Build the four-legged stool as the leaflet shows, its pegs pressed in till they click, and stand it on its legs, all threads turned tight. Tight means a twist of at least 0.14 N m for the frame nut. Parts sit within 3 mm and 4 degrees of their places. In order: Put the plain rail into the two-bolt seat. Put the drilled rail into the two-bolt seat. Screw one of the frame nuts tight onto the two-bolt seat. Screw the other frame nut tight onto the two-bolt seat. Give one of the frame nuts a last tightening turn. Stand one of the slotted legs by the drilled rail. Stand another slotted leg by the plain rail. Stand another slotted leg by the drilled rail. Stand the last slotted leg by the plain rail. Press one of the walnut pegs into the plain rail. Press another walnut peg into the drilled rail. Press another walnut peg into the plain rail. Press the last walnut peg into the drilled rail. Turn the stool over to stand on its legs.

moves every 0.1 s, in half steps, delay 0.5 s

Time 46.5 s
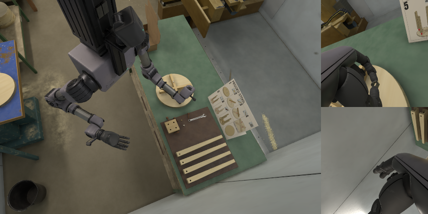C566 R453759316553417482576556467096t515488623i526605624m505606625r484606622l460602603e348772385 L577858447499600500447500415001t515465608i522444609m505455562r488457556l472460550e492798456

hold
hold
hold
hold
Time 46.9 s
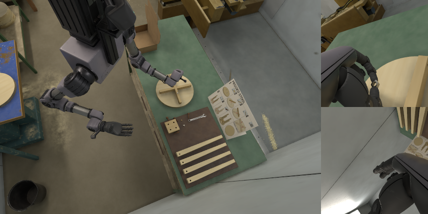C566 R457759334555417492581556481096t515488623i526605624m505606625r484606622l460602603e342772383 L556858483500600499463499407001t515465608i522444609m505455562r488457556l472460550e470798479

hold
hold
L490504490500472500500
L482508479500442500500
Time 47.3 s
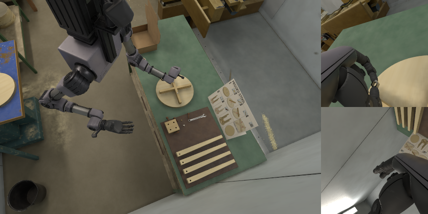C566 R458759336556417493581556483096t515488623i526605624m505606625r484606622l460602603e340772382 L553858488500600499465499406001t515465608i522444609m505455562r488457556l472460550e464798483

L479508470500432500500
L479508473500432500500
L481512477501438501500
L483518477501448501500
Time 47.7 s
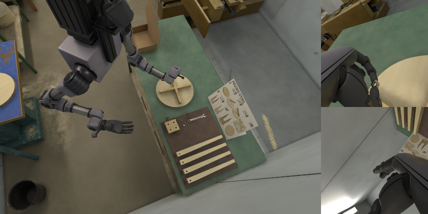C566 R458759336556417493581556483096t515488623i526605624m505606625r484606622l460602603e340772382 L552858488500600500468500405001t515465608i522444609m505455562r488457556l472460550e465798483

L489532486501470501500
L494544497
L499530501499498501500
L501508499
